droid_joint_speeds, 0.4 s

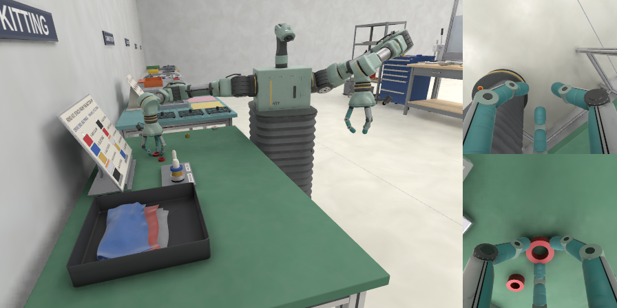R joints 103 108 -102 98 -130 110 17, 232 -652 16, 0 0 -100, -46 89 0, 35, tips 0 -24 146, 22 12 147, -24 13 146. L joints 131 42 -127 117 -98 79 42, 468 220 140, 17 0 -99, 99 0 17, 38, tips 0 27 146, 23 -13 146, -23 -13 146. Torso joints 312. Base. Camera 1505 -348 481, -93 4 -37, 6 100 -5

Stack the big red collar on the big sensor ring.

[-0.03, 0.00, 0.08, 0.00, -0.02, 0.07, -0.03, 0.86, 0.000, 0.000, 0.000, 0.000, 0.000, 0.000, 0.000, 0.000, 0.000, 0.00, 0.00, 0.00, 0.00, 0.00, 0.00, 0.00, 0.74, 0.000, 0.000, 0.000, 0.000, 0.000, 0.000, 0.000, 0.000, 0.000, 0.000, 0.000, 0.000, 0.000]
